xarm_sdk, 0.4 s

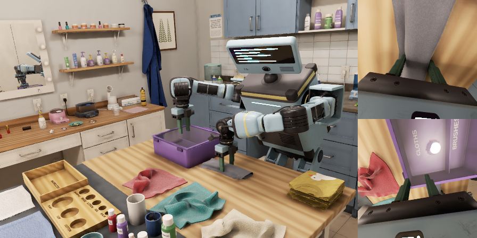R 543 -220 180, -1 0 -100, -100 -1 1, 38. L 465 -13 16, 0 0 -100, -100 0 0, 57. Base. Camera 1397 817 619, -60 -75 -27, -77 64 -7
right.set_servo_cartesian([543.4, -219.7, 179.8, 179.4, -0.1, -89.6])
right.set_gripper_position(293)
left.set_servo_cartesian([465.3, -12.7, 15.5, -179.8, -0.1, -90.0])
left.set_gripper_position(442)
base.move(0.0, 0.0, 0.0)

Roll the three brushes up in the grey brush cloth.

left.set_servo_cartesian([465.4, -12.7, 15.6, -179.8, -0.1, -90.0])
left.set_gripper_position(396)
base.move(0.0, -0.2, 0.0)
